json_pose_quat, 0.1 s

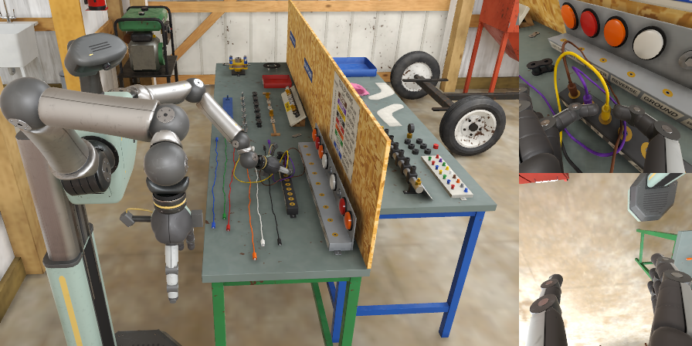R 340 -591 435, 0 0 -100, 0 100 0, 126, tips 0 -75 145, 23 74 147, 0 74 147, -23 74 147. L 687 460 68, 73 50 -48, 57 -82 1, 18, tips 0 19 129, 23 -103 129, 0 -17 130, -23 -98 133. Base. Camera 460 -1316 1057, 5 87 -49, 100 -6 0
{"right": {"position": [0.340, -0.591, 0.435], "rotation": [0.001, 0.000, -1.000, -0.001], "gripper": 0.126, "thumb": [0.000, -0.075, 0.145], "index": [0.023, 0.074, 0.147], "middle": [0.000, 0.074, 0.147], "ring": [-0.023, 0.074, 0.147]}, "left": {"position": [0.687, 0.460, 0.068], "rotation": [0.149, -0.819, -0.258, -0.490], "gripper": 0.018, "thumb": [0.000, 0.019, 0.129], "index": [0.023, -0.103, 0.129], "middle": [0.000, -0.017, 0.130], "ring": [-0.023, -0.098, 0.133]}, "base": [0.000, 0.000, 0.000]}

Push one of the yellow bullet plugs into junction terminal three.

{"left": {"position": [0.688, 0.462, 0.067], "gripper": 0.010, "thumb": [0.000, 0.015, 0.129], "index": [0.023, -0.103, 0.128], "middle": [0.000, -0.013, 0.130], "ring": [-0.023, -0.102, 0.129]}}
